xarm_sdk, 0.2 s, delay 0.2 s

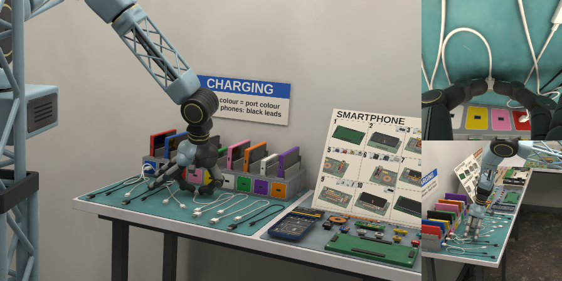R 693 -333 11, 34 4 -94, 7 100 7, 7, tips 0 -18 160, 30 125 157, 0 12 161, -30 126 156. Camera -939 -542 495, 97 10 -20, 12 -99 5
arm.set_servo_cartesian([693.4, -333.3, 11.3, 175.9, 19.4, 174.8])
arm.set_gripper_position(41)
arm.move_thumb(0.0, -18.5, 160.1)
arm.move_index(30.3, 125.2, 156.6)
arm.move_middle(0.0, 12.2, 160.8)
arm.move_ring(-30.3, 126.0, 155.7)

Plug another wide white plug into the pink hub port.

arm.set_servo_cartesian([693.4, -332.4, 9.2, 175.6, 19.3, 174.7])
arm.set_gripper_position(50)
arm.move_thumb(0.0, -19.0, 160.6)
arm.move_index(30.3, 126.7, 155.8)
arm.move_middle(0.0, 13.1, 160.9)
arm.move_ring(-30.3, 125.9, 155.8)
